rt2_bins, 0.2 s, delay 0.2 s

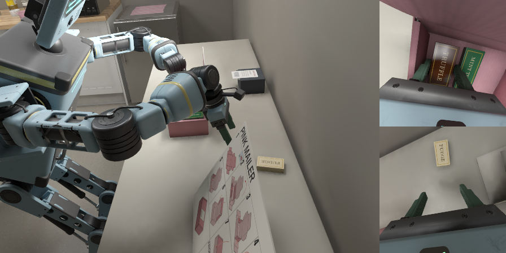R 659 -190 960, 35 -7 -93, -22 -98 0, 80. L 540 158 863, 21 -1 -98, -5 -100 0, 57. Base. Camera 542 -958 1537, -1 82 -57, 99 -5 -9

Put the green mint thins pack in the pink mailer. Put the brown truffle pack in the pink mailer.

0 157 118 125 127 127 125 69 128 128 155 126 128 128 129 128 128 128
